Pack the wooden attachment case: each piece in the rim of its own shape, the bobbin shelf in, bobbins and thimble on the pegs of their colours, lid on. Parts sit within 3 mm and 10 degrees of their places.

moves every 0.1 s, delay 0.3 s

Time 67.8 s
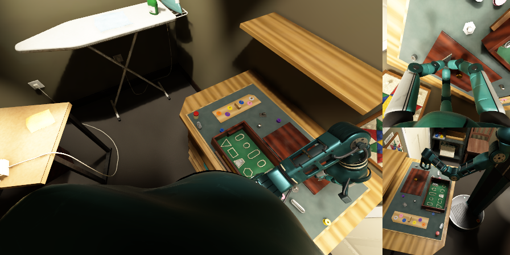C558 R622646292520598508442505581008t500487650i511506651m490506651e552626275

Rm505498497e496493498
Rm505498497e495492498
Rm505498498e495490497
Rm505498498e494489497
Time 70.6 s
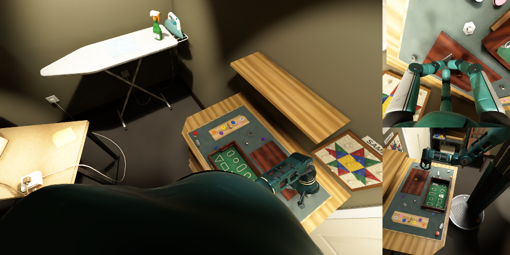C558 R622698292520598508442505581008t500488651i511506651m490506651e543634270

Ri494498497m506499498
Ri494498497m506499498
Ri494498497m506499498
Ri494498497m506499497
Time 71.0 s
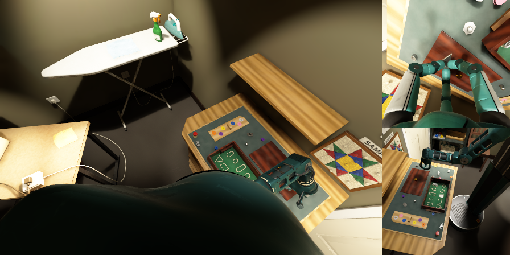C558 R622700292520598508442505581008t500488651i511506651m490506651e544633270

Ri494498497m506499497
R499499500i494498497m506499497
R496499502i494498497m506499497
R492500504500501501500i494498497m506499497
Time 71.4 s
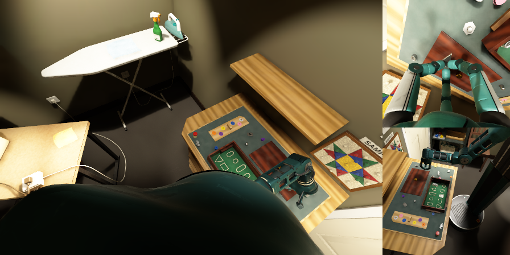C558 R622700292520598508442505581008t500488651i511506651m490506651e544633270

R480500511501502502500i494498497m506499498
R466500518502503504500t500502499i494498497m506499498
R454500524503504505500i494499497m506499498
R448499527504504505500i494499497m506499497
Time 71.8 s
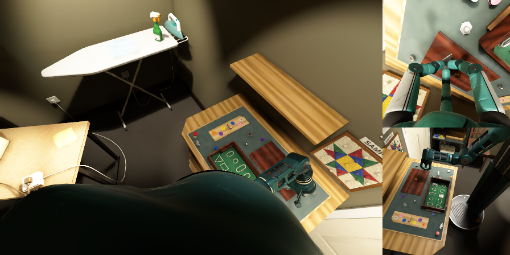C558 R619699293519598508443505582008t500488651i511506651m490506651e543634270

R445500529504504506500i494499497m506499497
R444500529504503507500i494499497m506499497
R445500529503502506500i494498497m506499497
R445500530503501506500i494498497m506499498
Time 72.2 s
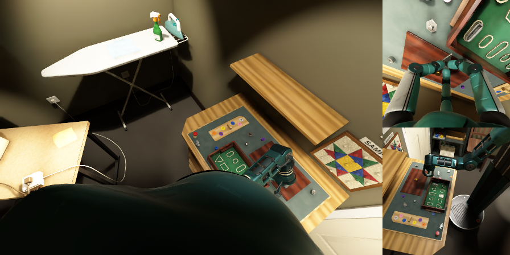C558 R599699304513598512447497585008t500488651i511506651m490506651e533638270

R445500530504500506500i494498497m506500498
R444500529505500505500i494499497m506499498
R444500529505499505500i494499497m506499497
R445502528504498506500i494499497m506499497
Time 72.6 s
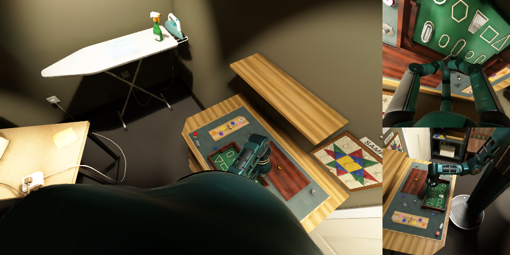C558 R575699317506599516450489586008t500488651i511506651m490506651e523640270

R452506526503498506500i494499497m506499497
R461514522501499506500i494499497m506500497
R475527515i494499497m506500498
R487536508500499502500i494499497m506500498
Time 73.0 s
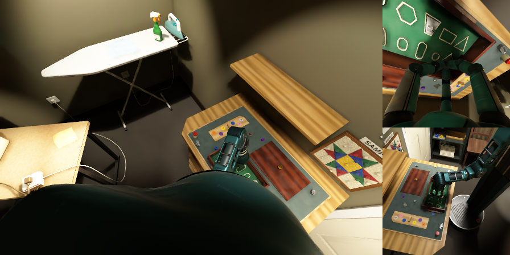C558 R551700329499598522450480584008t500488651i511506651m490506651e516642271

R495530502i494499498m506500498
R499518500i494499497m506499497
R500508500i494499497m506500497
R500503500i493499497m506500497
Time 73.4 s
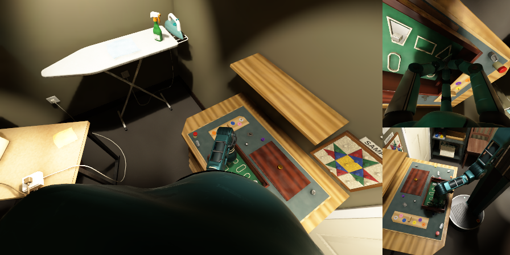C558 R541712334494597522450478584008t500488651i511506651m490506651e514641274

Ri494499498m506500498
Ri494499498m506500498
Ri493499497m506500498
Ri493499497m506500498
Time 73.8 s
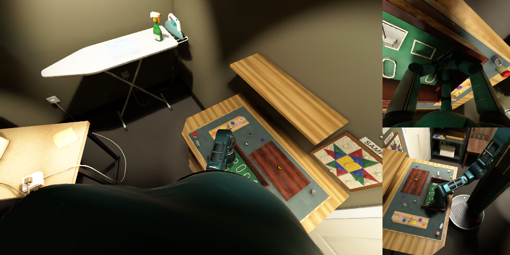C558 R541715334494597522450478584008t500488651i511506651m490506651e514640275

Ri493499497m506500498
Ri493499497m506500497
Ri493499497m506500497
Ri493499497m506500497
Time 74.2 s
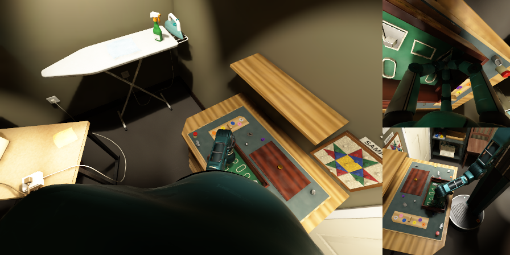C558 R541715334494597522450478584008t500488651i511506651m490506651e514640275

Ri493499497m506500498
Ri493499497m506500498
Ri493499497m506500498
Ri493499497m506500498
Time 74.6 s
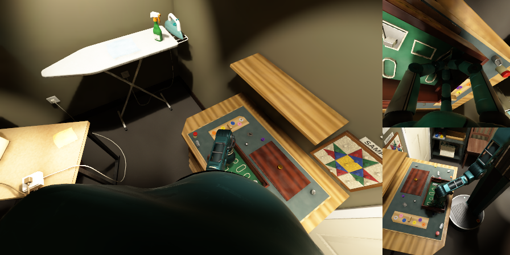C558 R541715334494597522450478584008t500488651i511506651m490506650e514640275

Ri493499497m506500498
Ri493499497m506500498
Ri493499497m506500498
Ri493499497m506500497
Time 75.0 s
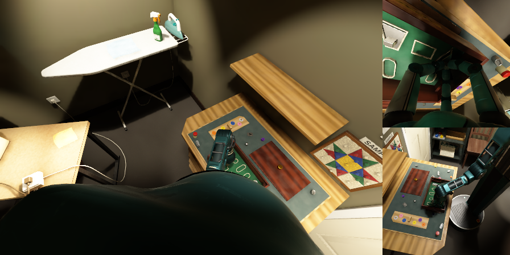C558 R541715334494597522450478584008t500488651i511506651m490506651e514640275

R500502500i493499497m506500497
R500503499i493499497m506500498
R500504499i493499497m506500498
R500505500i493499497m506500498
R500504500i493499497m506500498
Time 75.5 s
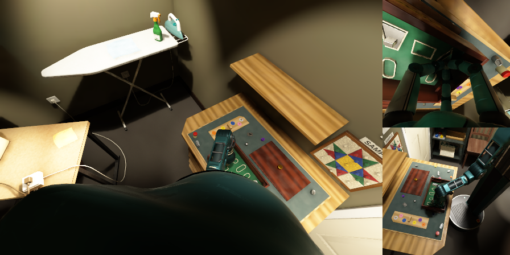C558 R541716334494597522450478584008t500488651i511506651m490506651e514640275

R500503500i493499497m506500498
Ri493499497m507500497
Ri493499497m507500497
Ri493499497m507500497
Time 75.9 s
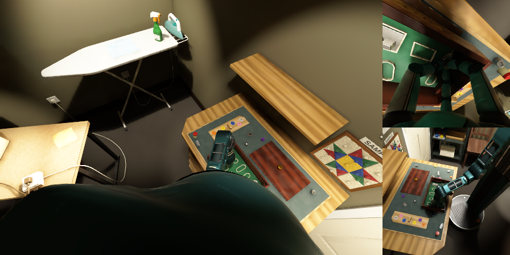C558 R541718334494597522450478584008t500488651i511506651m490506651e515640276

Ri493499497m506500498
Ri493499497m506500498
Ri493499497m506500498
Ri495499498m505500498
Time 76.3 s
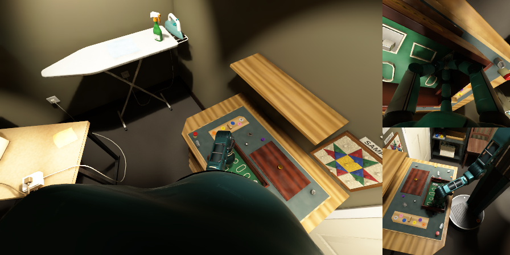C558 R541718334494597522450478584008t500488651i511506651m490506651e515640276

R500501500t500500499i498500499m502500499
Rt500499500i501500500m499500500
Rt500498500i501501500m499501500
R500500500t500498500i502501500m498501500
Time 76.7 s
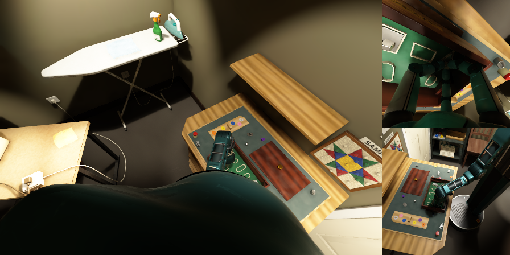C558 R541718334494597522450478584008t500488651i511506651m490506651e515640276

R500499500t500497500i502501500m498501500
R500498500i502501500m498501500
R500497500t500497501i503501500m496502500
R500495500t500497502i503502501m496502501
R500492500
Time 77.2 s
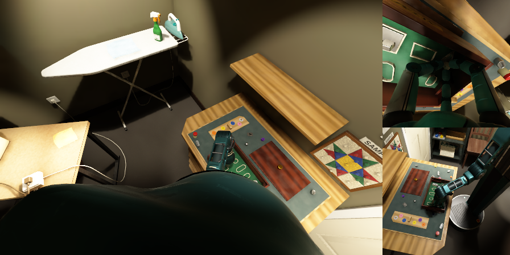C558 R541718334494597522450478584014t500484650i513508651m488507651e515640276

R500489500t500498501i502501501m498501501
R500490500
R500493500
hold
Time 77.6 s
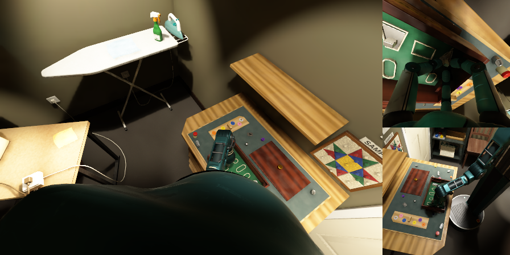C558 R541715334494597522450478584021t500481652i516509652m484509652e514640275

R500499500
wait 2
R499494500500499500500t500497500i503502500m497502500
R498486501500498499500t500495500i505503500m495503500
R493479506499491498500
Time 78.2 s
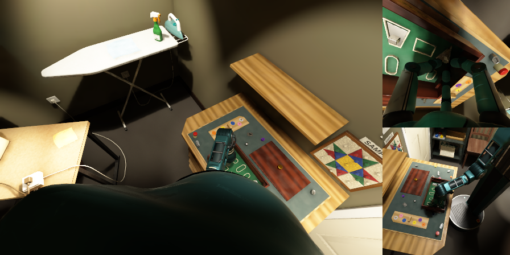C558 R541713334494597522450478584022t500480652i517510652m483510652e514641274

R486476511499483496500
R477483518498472494500
R470493523497462492500
R467498527497458491500
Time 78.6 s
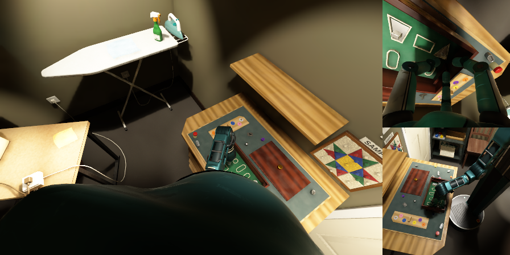C558 R539707335494598521444479581031t500476652i521512652m479512652e513641274

R465500528497457492500
R465501527497456494500
R466500526497457495500
R470503523498463495500
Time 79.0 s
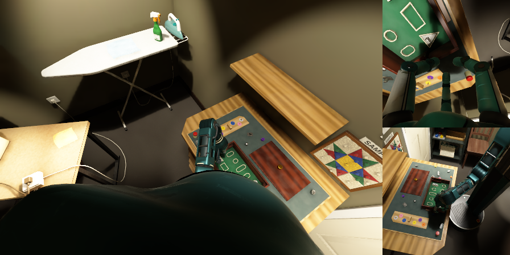C558 R528703344496599515410490543033t500475652i522513652m478512652e508640277

R474508520498469497500
R483521512499480499500
R492532506500490500500
R498530502
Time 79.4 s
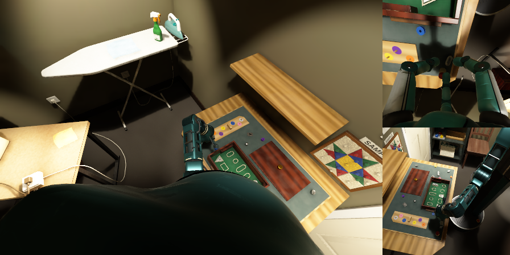C558 R513703355498600507402499482033t500475652i522513652m478512652e502638282

R500519501
R500509500
hold
R500500499
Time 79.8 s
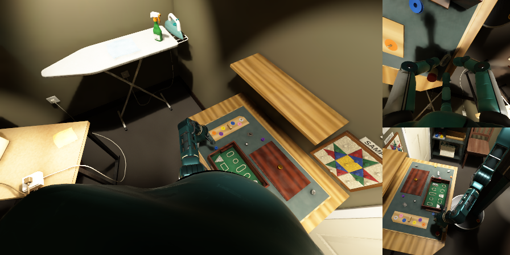C558 R508714358498600505407500463033t500475652i522513652m478512652e500636286

hold
hold
hold
R500502499500499499500
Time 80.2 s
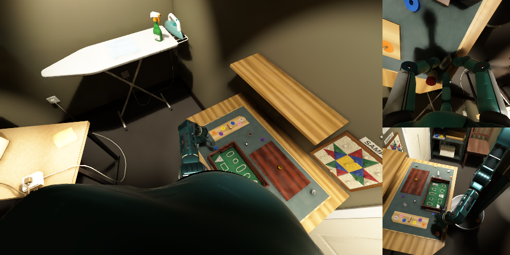C558 R508716358498600506407500463033t500475652i522513652m478512652e500636287

R499504499500498499500
R498507499
R499507500
R500506500
R500504500
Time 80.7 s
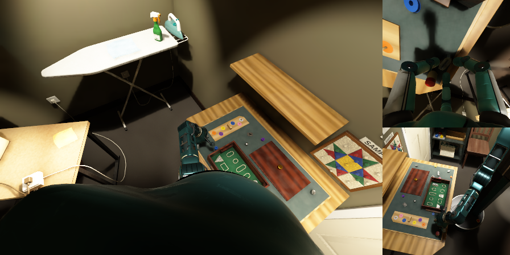C558 R508717358499600505407501462033t500475652i522513652m478512652e500636287

hold
hold
hold
R500500500t500505500i496498500m504498500
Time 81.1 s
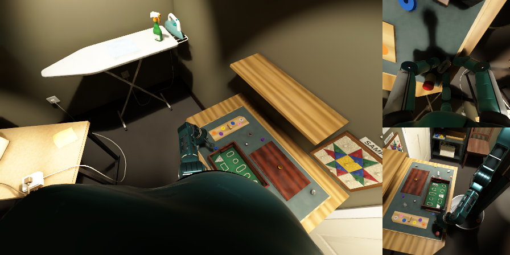C558 R508720358499600505408501462033t500475652i522513652m478512652e500635288

R500501500
Rt500505500i496498500m504498500
R500501500t500505500i496498500m504498500
Rt500499500i496498500m499500500
R500500500t500503498i497498498m503498498
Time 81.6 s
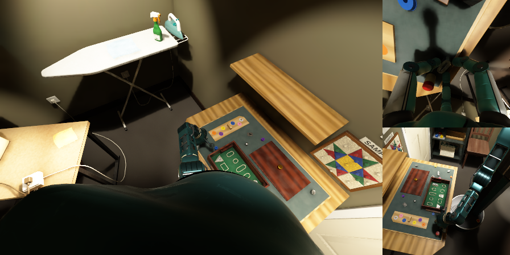C558 R508720358499600506408501462027t500479652i519511652m481511652e500635288

Rt500506497i493496496m508496496
R500501500i495497497m507496497
Rt500505498i497498499m503498499
R500499500
Rt500506498
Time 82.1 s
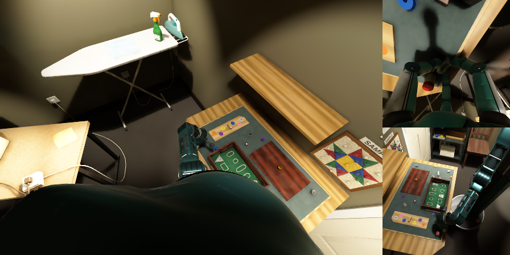C558 R508720358499600506408501462022t500480652i517510652m483510651e500635289

R500498500i497498498m502498499
R500497500
R500496500
R500495500
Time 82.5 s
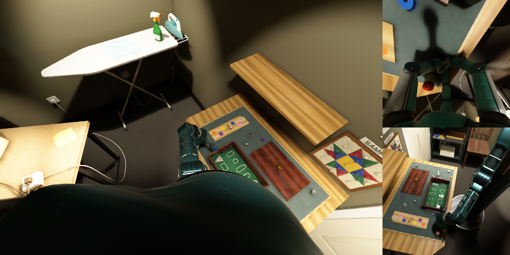C558 R508720358499600506408501462022t500480652i517510652m484509651e500635289

R500495500i498497499m501498499
Ri498497499m501498499
Ri498497499m501497499
Ri498497499m501497500
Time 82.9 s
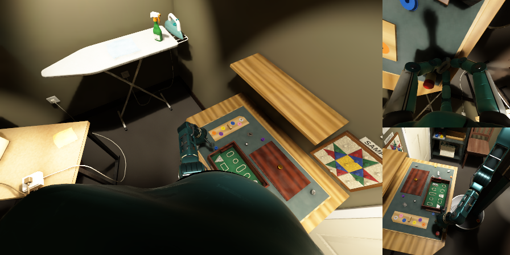C558 R508719358498600506408501462022t500480653i516510651m484509651e500636287

Ri498497499m501497500
R501498500i498496499m501497499
R504493499500502500500i498496499m502497499
R510485496500507500500i498496499m501497499
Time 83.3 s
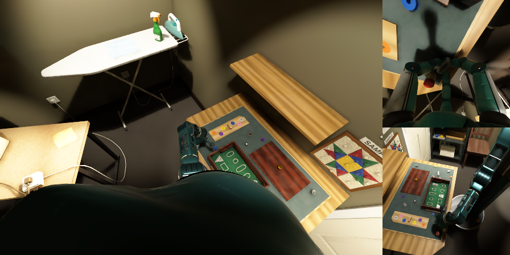C558 R508718358499600506408501462022t500480652i517510652m484509651e500636287

R523471492501518500500i498496499m501497499
R537461488501529501500i498496498m501497498
R549468483501538501500t500507497i497495498m502496498
R556482481502544502500t500508496i496495497m503496498
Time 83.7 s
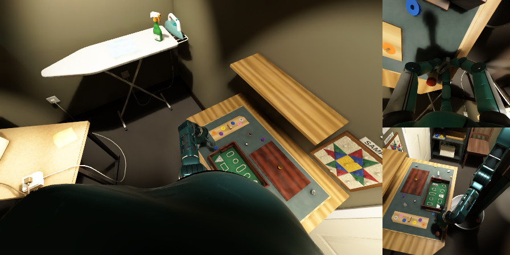C558 R510715357499600506406501466022t500480653i517510652m484509652e501637285

R559492481502547502500i496495498m503495499
R559498482502546502500t500507497i496495498m503495499
R553502483501542502500i496495498m503495498
R544507485501535502500i496495498m503495498
